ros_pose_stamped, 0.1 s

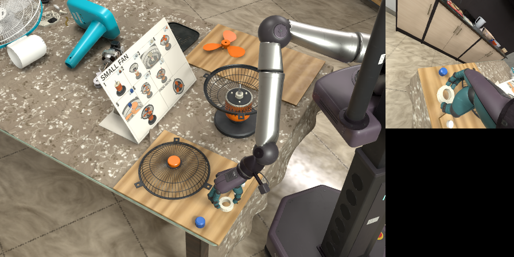R -35 543 70, 0 0 -100, 18 98 0, 41, tips 15 18 124, 24 74 125, 6 73 125, -10 41 57, -22 41 52. Base. Camera -839 946 1391, 64 -23 -74, -35 -94 -1
pose: {position: {x: -0.0349, y: 0.5425, z: 0.0695}, orientation: {x: 0.092, y: 0.996, z: 0.000, w: 0.000}}
gripper: {position: 0.0410}
thumb: {thumb_x: 0.0149, thumb_y: 0.0176, thumb_z: 0.1244}
index: {index_x: 0.0242, index_y: 0.0738, index_z: 0.1254}
middle: {middle_x: 0.0064, middle_y: 0.0734, middle_z: 0.1251}
ring: {ring_x: -0.0098, ring_y: 0.0408, ring_z: 0.0575}
little: {little_x: -0.0216, little_y: 0.0408, little_z: 0.0521}
base: {forward: 0.0000, left: 0.0000, turn_left: 0.000}

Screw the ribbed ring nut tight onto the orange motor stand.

pose: {position: {x: -0.0296, y: 0.5400, z: 0.0737}, orientation: {x: 0.084, y: 0.997, z: -0.001, w: 0.000}}
gripper: {position: 0.0261}
thumb: {thumb_x: 0.0165, thumb_y: 0.0390, thumb_z: 0.1203}
index: {index_x: 0.0229, index_y: 0.0627, index_z: 0.1234}
middle: {middle_x: 0.0061, middle_y: 0.0632, middle_z: 0.1223}
ring: {ring_x: -0.0098, ring_y: 0.0410, ring_z: 0.0570}
little: {little_x: -0.0214, little_y: 0.0412, little_z: 0.0514}
